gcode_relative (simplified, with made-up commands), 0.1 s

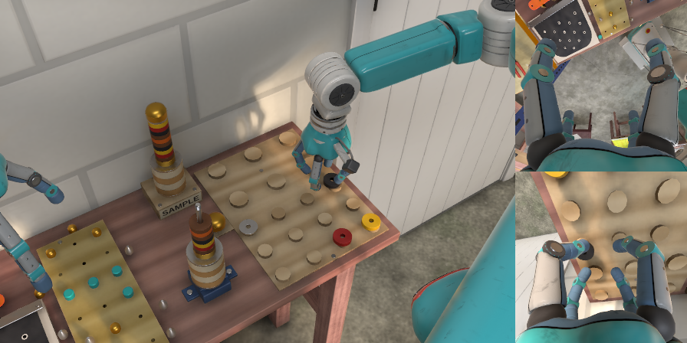R 446 -269 50, 0 0 -100, 97 25 0, 44, tips 0 -29 123, 29 0 123, 0 29 123, -29 0 123. L 508 249 374, 0 0 -100, 0 -100 0, 126, tips 0 73 123, 73 0 123, 0 -73 123, -73 0 123. Camera 109 336 819, 42 -52 -74, -79 -61 -2

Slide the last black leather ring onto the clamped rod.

T1 G91 G1 X-1.3 Y-8.5 Z-4.5
